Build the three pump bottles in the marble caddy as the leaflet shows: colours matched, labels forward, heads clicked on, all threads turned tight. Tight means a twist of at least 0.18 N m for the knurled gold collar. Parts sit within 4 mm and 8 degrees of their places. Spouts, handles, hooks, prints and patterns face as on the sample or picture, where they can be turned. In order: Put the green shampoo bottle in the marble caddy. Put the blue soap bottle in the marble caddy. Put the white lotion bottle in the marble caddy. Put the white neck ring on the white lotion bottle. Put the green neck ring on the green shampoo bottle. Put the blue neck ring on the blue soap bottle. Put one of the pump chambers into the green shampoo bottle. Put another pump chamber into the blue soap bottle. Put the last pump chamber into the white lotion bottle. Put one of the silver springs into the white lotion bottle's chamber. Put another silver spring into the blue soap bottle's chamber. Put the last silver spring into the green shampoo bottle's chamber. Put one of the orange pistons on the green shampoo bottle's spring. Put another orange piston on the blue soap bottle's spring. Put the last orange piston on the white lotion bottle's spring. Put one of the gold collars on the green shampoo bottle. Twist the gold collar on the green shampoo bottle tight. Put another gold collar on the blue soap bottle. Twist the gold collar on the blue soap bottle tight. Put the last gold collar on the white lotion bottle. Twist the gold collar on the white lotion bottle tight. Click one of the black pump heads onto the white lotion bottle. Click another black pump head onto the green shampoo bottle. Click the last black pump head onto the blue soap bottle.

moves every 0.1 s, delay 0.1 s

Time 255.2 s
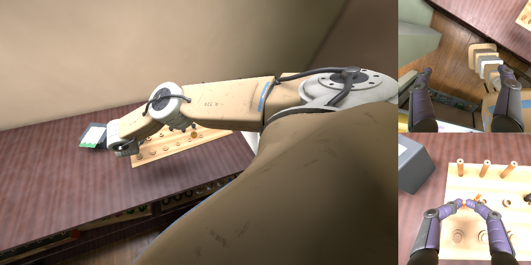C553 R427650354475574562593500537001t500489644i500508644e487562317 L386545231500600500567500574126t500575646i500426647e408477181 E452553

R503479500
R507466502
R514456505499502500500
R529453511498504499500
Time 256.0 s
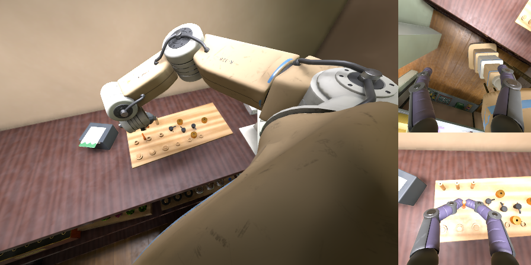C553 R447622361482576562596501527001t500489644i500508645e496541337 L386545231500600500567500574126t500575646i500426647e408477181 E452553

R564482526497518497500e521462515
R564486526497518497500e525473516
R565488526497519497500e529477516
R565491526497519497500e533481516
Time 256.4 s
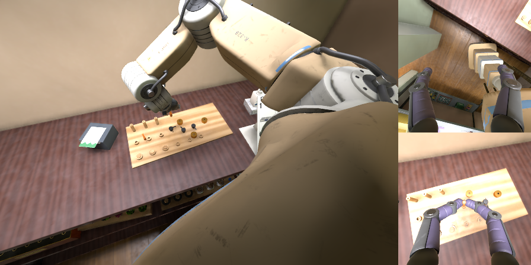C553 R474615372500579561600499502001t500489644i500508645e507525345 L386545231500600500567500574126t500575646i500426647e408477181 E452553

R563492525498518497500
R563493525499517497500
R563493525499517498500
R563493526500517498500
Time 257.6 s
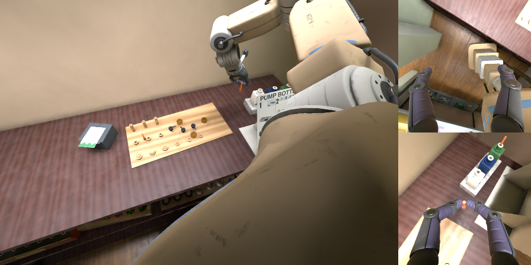C553 R556607405546577543574494433001t500489644i500508645e558521356 L385545232500600500567500574126t500575646i500426647e407477181 E452553

R560492525504515500500e527519496
R561493525504514500500e522520496
R562494524504513499500e514517496
R559498524504510499500e506516499
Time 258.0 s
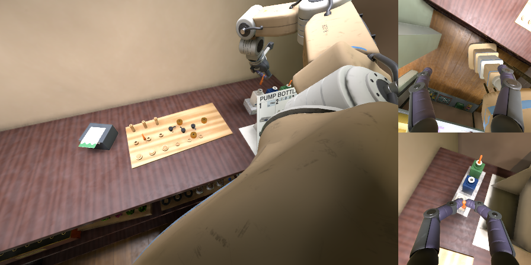C553 R583605416555576535557497418001t500489644i500508645e571528353 L385545232500600500567500574126t500575646i500426647e407477181 E452553

R556504523504508500500e499516501
R544512517503505500500e491517503
R530517512e486519504
R513515507
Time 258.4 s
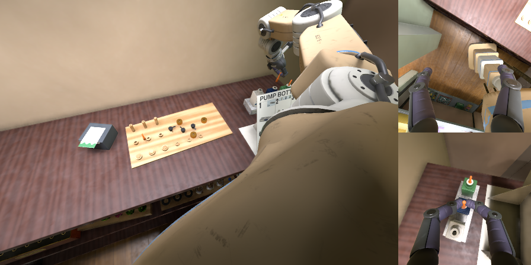C553 R605609425559575531547499412001t500489644i500508645e571534353 L385545231500600500567500574126t500575646i500426647e407477181 E452553

R503512502
R499506499
hold
hold
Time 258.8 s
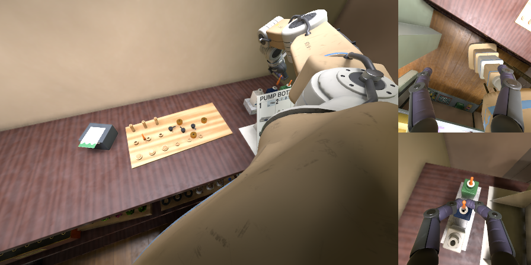C553 R608614426559575532548500412001t500489644i500508645e568539354 L385545231500600500567500574126t500575646i500426647e407477181 E452553

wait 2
R499498498
R498498497
R497497496
hold
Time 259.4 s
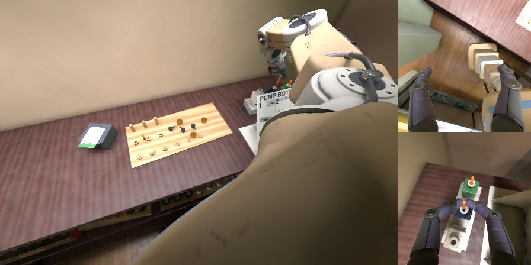C553 R607614426559575532548500412001t500489644i500508645e569539354 L385545231500600500567500574126t500575646i500426647e407477181 E452553

hold
hold
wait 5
R501498497
hold
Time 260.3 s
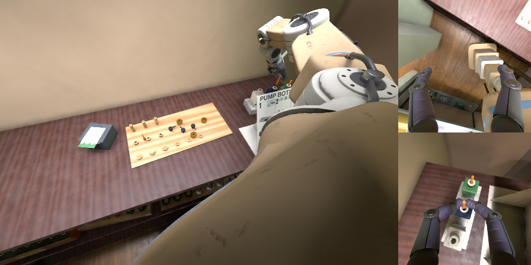C553 R607614426558575532548500412001t500489644i500508645e569539354 L385545231500600500567500574126t500575646i500426647e407477181 E452553

hold
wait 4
R500499497501500499500
R499501497
R498502496501500499500
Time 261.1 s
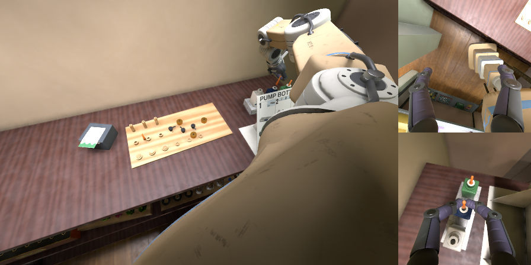C553 R607614426559574532548500412001t500489644i500508645e570539354 L385545231500600500567500574126t500575646i500426647e407477181 E452553

R498503497501500498500
R499503497
R499503497
R499503497
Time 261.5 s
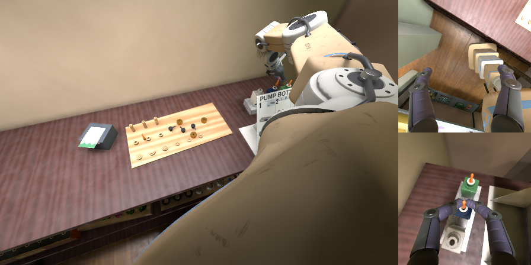C553 R607616425561572533548500412001t500489644i500508645e569540354 L385545231500600500567500574126t500575646i500426647e407477181 E452553

R500503497
R500503498
R500503498
R500503498
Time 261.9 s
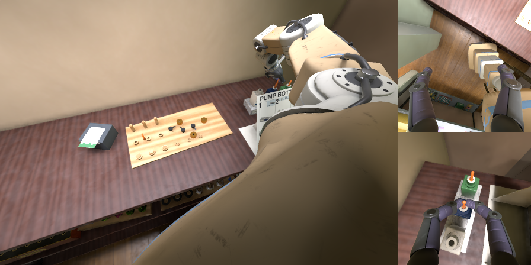C553 R606619425561572533548500412001t500489644i500508645e568541354 L385545231500600500567500574126t500575646i500426647e407477181 E452553

R500503498
R500503498
R500504498
R500505498
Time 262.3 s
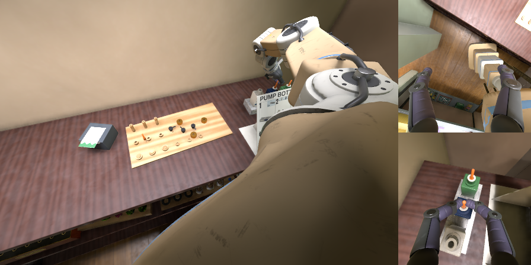C553 R607620425561572533548500412001t500490644i500508644e567543355 L385545232500600500567500574126t500575646i500426647e407477181 E452553

R500505498
R500505498
R500504498
R500504497
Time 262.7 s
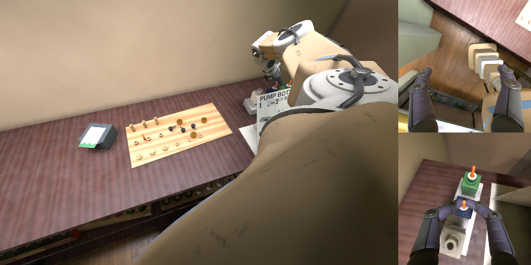C553 R607623425561572533548500412001t500490644i500508644e566545355 L385545232500600500567500574126t500575646i500426647e407477181 E452553

R500504497
R500503498
hold
hold
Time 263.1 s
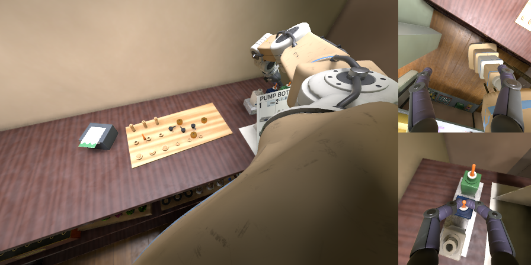C553 R607624425561572533548500412001t500490644i500508644e565546355 L385545232500600500567500574126t500575646i500426647e407477181 E452553

hold
R500499498t500507497i500490495
R500497498t500499500i500499500
Rt500498500i500502500
Rt500497500i500502500
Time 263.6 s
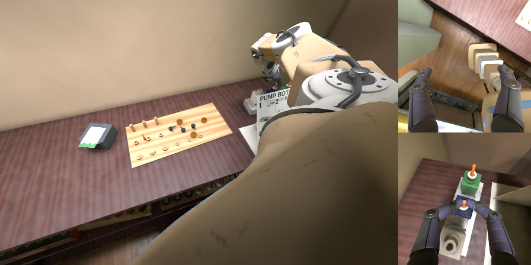C553 R607624425561572533548500412003t500489644i500509645e565546355 L385545232500600500567500574126t500575646i500426647e407477181 E452553

Ri500502500
hold
R500496497t500495500i500507500
R499489497t500490501i500513501
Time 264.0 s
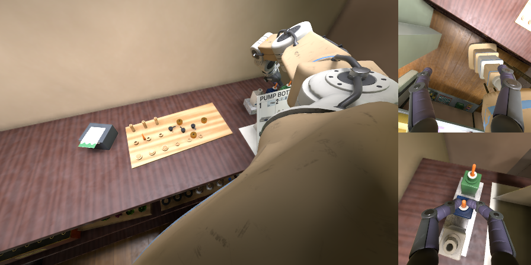C553 R606624425560573533548500412008t500486644i500511645e565546355 L385545231500600500567500574126t500575646i500426647e407477181 E452553

R495481496t500490501i500513501
R482476491499500500500t500493501
R466475485497498500500i500505501
R451480479494494501500t500498501
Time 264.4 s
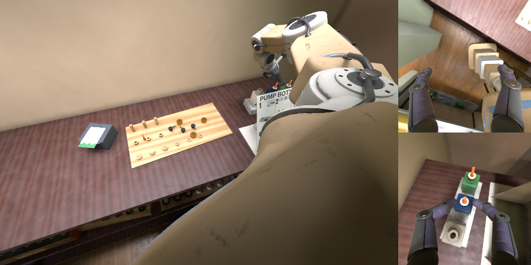C553 R601616423560573532548499412031t500476645i500524646e569540354 L385545231500600500567500574126t500575646i500426647e407477181 E452553

R442489476491490501500
R438496475488486501500
R436500474486483502500
R437502474486481503500e479492505
